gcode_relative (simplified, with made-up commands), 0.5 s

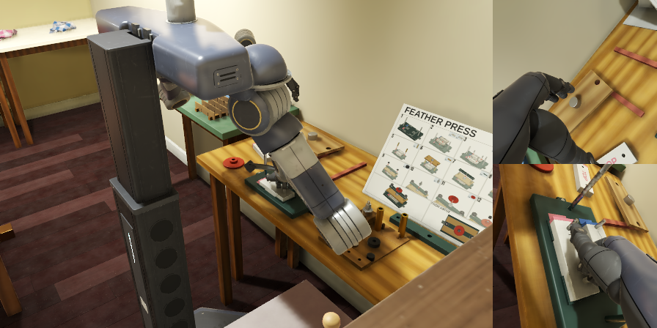R 307 -3 30, 3 3 -100, 64 77 4, 0, tips 58 99 79, 22 54 73, 5 54 69, -12 52 73, -29 48 69. L 479 221 238, 0 0 -100, -94 34 0, 96, tips 15 12 123, 21 -106 124, 4 -106 125, -13 -107 122, -28 -104 102. Base. Camera -395 -868 807, 48 72 -51, 82 -57 -3

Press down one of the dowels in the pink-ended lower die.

T1 G91 G1 X0.4 Y0.3 Z-1.3
T1 M100 (thumb) 3.4 -1.6 -0.2
T1 M100 (middle) 0.0 -0.9 -1.3
T2 G91 G1 X0.4 Y0.3 Z-0.2
